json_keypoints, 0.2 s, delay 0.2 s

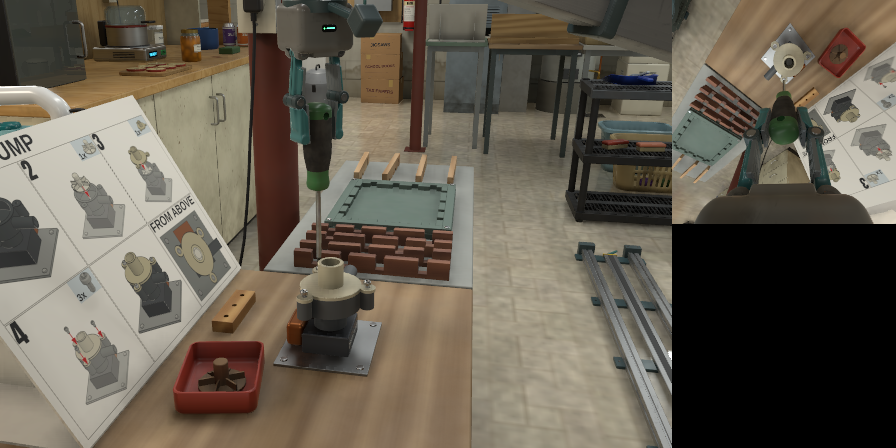R 850 344 259, 0 0 -100, 67 74 0, 32. Base. Camera 678 1035 407, 20 -92 -35, -98 -21 0
{"arm": {"points": [850.4, 344.4, 379.5, 832.8, 324.7, 259.6, 867.6, 363.6, 259.4]}, "base": [0.0, 0.0, 0.000]}

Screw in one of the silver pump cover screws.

{"arm": {"points": [848.7, 344.5, 390.3, 843.7, 336.2, 270.2, 855.4, 352.9, 270.3]}, "base": [0.0, -0.3, 0.000]}
